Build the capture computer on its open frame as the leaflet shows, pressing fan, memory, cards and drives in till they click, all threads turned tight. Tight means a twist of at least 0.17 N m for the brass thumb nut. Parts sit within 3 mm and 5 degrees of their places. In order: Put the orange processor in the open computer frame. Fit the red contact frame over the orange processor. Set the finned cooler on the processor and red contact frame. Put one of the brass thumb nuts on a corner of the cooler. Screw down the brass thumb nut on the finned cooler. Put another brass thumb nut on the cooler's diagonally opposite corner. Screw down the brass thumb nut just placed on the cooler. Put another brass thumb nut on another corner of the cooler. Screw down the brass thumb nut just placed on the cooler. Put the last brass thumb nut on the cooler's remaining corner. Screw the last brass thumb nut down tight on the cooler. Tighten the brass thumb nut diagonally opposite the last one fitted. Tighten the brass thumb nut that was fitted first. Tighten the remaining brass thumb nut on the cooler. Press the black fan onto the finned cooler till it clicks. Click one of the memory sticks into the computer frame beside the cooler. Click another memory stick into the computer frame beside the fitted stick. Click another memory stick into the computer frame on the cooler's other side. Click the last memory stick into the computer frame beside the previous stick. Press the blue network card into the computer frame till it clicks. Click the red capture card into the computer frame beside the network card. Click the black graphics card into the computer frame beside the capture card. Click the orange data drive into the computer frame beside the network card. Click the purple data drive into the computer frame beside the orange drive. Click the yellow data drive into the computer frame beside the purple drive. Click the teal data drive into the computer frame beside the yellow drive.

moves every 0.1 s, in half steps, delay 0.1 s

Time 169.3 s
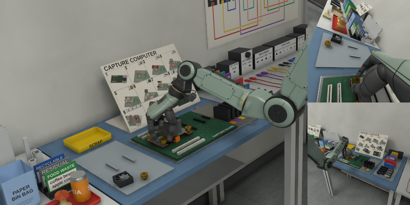C521 R488656574501600502400501494014t521532648i521576650m508554584r486550575e583619528

Rt484505500i515495500
Rt485509500i514492500
Rt493509500i507491500
Rt500510499i499490499
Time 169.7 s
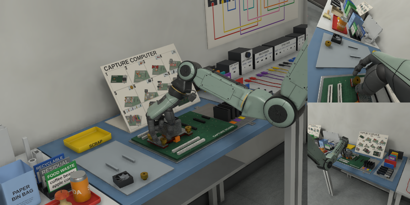C521 R488656574501600502400501494006t506537649i538571650m508554584r486550575e583619528

Rt506511499i494489498
Rt508511499i493489497
Rt509507499i495493497
Rt509506499i495493497
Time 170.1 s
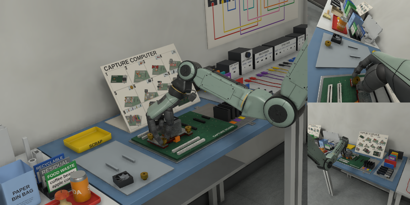C521 R488656574501600502400501494000t506542649i535566650m508554584r486550575e583619528

Rt510506498i494494496
Rt511507498i493493496
Rt511507497i493493496
Rt512509497i494492496
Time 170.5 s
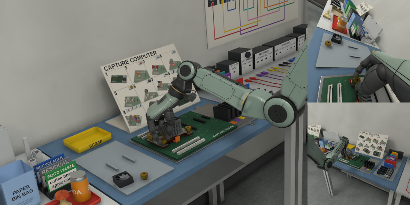C521 R488656574501600502400501494005t511538649i530570650m508554584r486550575e583619528

Rt511510497i495490497
Rt509511497i496490497
Rt507512497
Rt502498499i498502499
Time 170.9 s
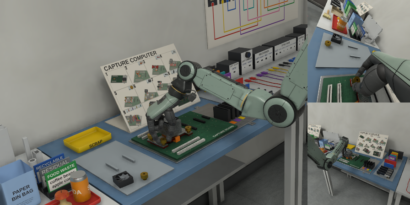C521 R488656574501600502400501494009t520536649i522573651m508554584r486550575e582619528

Rt501495500i499504500
Rt499496500i501504500
Rt492498500i507501500
Rt486503500i513497500
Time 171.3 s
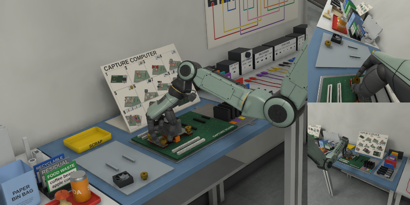C521 R488656574501600502400501494015t520532649i522577650m508554584r486550575e583619528

Rt484508500i515493500
Rt489510500i510492500
Rt496510499i502491499
Rt503510498i495489497
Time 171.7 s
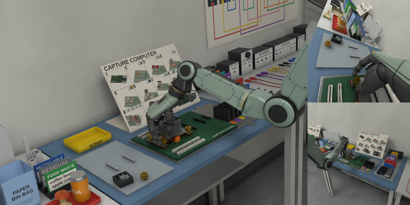C521 R488656574501600502400501494003t505540649i538570650m508554584r486550575e583619528

Rt509511499i493488497
Rt510506500i495492498
R500500500t510506499i495492497
Rt510506498i494493496
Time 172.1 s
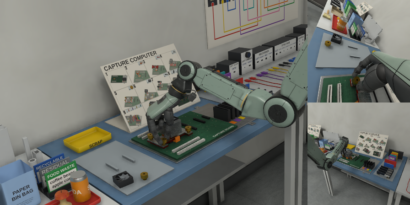C521 R488656574501600502400501494000t506542649i535567651m508554584r486550575e582619528

Rt511506498i493493496
Rt512507498i493493496
Rt513508497i494492496
Rt513510497i494490496
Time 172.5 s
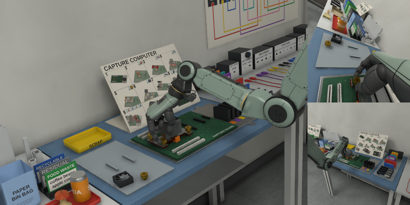C521 R488656574501600502400501494006t510538649i529571650m508554584r486550575e582619528

Rt512511497i495489496
Rt509512497
Rt503499500i499500500
Rt501496500i499503500
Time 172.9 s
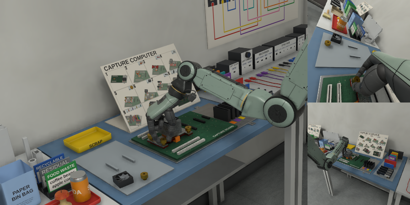C521 R488657574501600502400501494009t521536649i521573650m508554584r486550575e583619528

Rt500495500i500504500
Rt495497500i504502500
Rt488501500i511499500
Rt484507500i515494500
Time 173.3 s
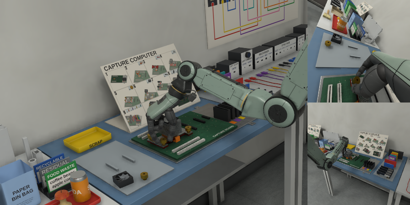C521 R488656574501600502400501494015t518531649i524577650m508554584r486550575e583619528

Rt486509500i513492500
Rt494509499i505491499
Rt501510499i497490498
Rt508511499i494489497
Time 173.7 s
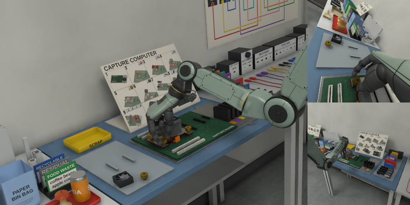C521 R488656574501600502400501494001t504541649i538568650m508554584r486550575e583619528

Rt510507500i495492498
hold
Rt510506499i495493497
Rt510506498i493493496
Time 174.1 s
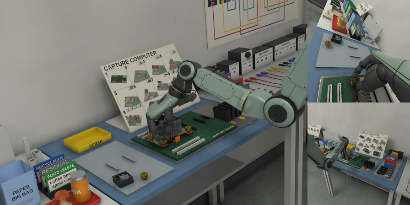C521 R488656574501600502400501494000t507542649i535566650m508554584r486550575e583619528

Rt512506497i493494496
Rt512507497i493493496
Rt512509497i494492496
Rt511510497i494490497
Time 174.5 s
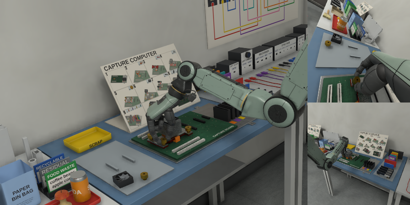C521 R488657574501600502400501494007t513537649i528571650m508554584r486550575e583619528

Rt509511497
Rt504500500i497500500
Rt502497500i499502500
Rt501496499i499504499
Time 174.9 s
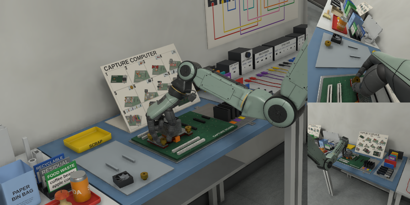C521 R488656574501600502400501494010t520535649i521574651m508554584r486550575e583619528

Rt498497499i502503499
Rt491499500i508501500
Rt485504500i514496500
Rt485509500i515492500
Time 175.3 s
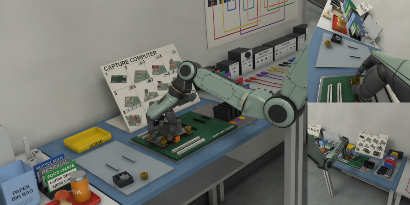C521 R488656574501600502400501494015t515532649i526577650m508554584r486550575e583619528

Rt491509500i509491500
Rt498510500i500491499
Rt504511499i494489498
Rt508511499i493489497
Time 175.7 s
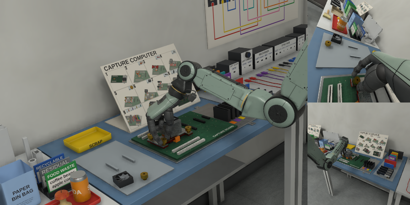C521 R488656574501600502400501494000t505541649i537566650m508554584r486550575e583619528

Rt510507499i495492497
Rt510506499i495493497
Rt510506498i494493496
Rt511506498i493493496
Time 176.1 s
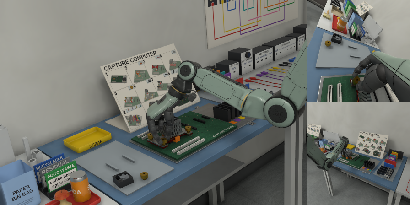C521 R488656574501600502400501494001t507541649i534568651m508554584r486550575e583619528

Rt512507497i493492496
Rt513509497i494491496
R502500501t512510497i494490496
Rt511511497
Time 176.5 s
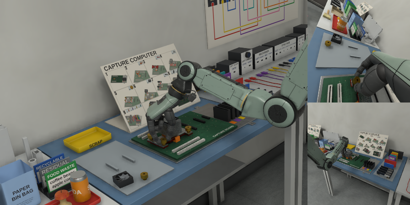C521 R488657574501600502400501494008t514536649i526572650m508554584r486550575e583619528

Rt509512497
Rt504499500i499501500
Rt501496500i499504500
Ri500503500
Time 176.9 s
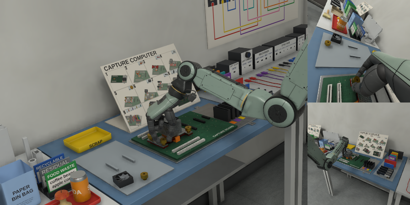C521 R488657574501600502400501494011t521534649i521575651m508554584r486550575e583619528

Rt494498499i506501499
Rt487502500i512497500
Rt483507500i515493500
Rt488509500i511491500
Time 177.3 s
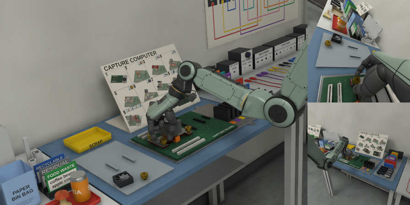C521 R488657574501600502400501494013t511533649i530576650m508554584r486550575e583619528

Rt495510499i504491499
Rt502511499i496490498
Rt507511499i493489497
Rt509508500i494493498
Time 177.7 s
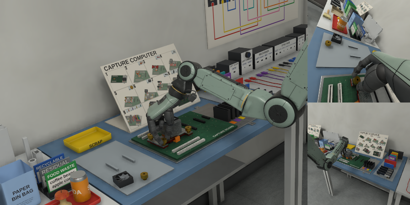C521 R488657574501600502400501494000t506541649i536566650m508554584r486550575e583619528

Rt509507499
Rt510507498i495493497
Rt510508497i494493496
Rt511508497i494493496
